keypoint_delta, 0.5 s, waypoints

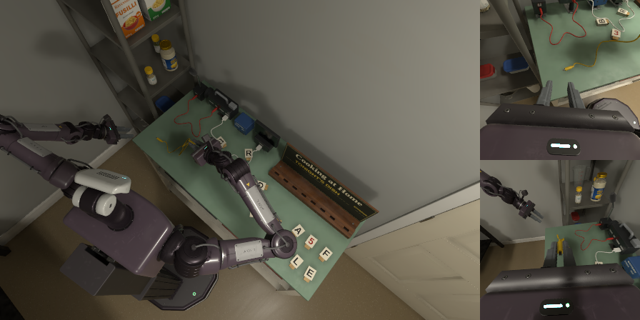R -166 1058 549, -62 48 61, 70 0 71, 11. L -517 1261 708, 62 70 36, 47 3 -88, 30. Base. Camera 1389, 2 91 41, 100 -2 0

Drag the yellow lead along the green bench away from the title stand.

R589643411516515502501515487 L500500500 B500500500
